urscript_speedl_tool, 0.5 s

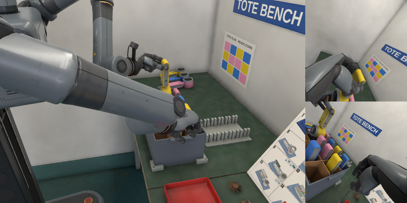R 100 439 552, 27 94 22, 74 -35 58, 18, tips 17 29 123, 25 64 124, 6 64 124, -13 41 66. L 38 326 849, 93 32 19, 20 1 -98, 34, tips 17 -21 123, 26 -71 125, 6 -72 124, -14 -43 57. Base. Camera 1403, 0 50 87, 100 1 0

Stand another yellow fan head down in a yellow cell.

speedl(in_tool([0.000, 0.000, 0.000, 0.00, 0.00, 0.00]), a=5) # right
rq_move(207) # right
set_thumb([0.000, 0.000, 0.000]) # right
set_index([0.000, 0.000, 0.000]) # right
set_middle([0.000, 0.000, 0.000]) # right
set_ring([0.000, 0.000, 0.000]) # right
speedl(in_tool([-0.058, -0.005, 0.017, -0.03, -0.01, -0.08]), a=5) # left
rq_move(204) # left
set_thumb([0.000, 0.000, 0.000]) # left
set_index([0.000, 0.000, 0.000]) # left
set_middle([0.000, 0.000, 0.000]) # left
set_ring([0.000, 0.000, 0.000]) # left
set_base([0.000, 0.000, 0.000])
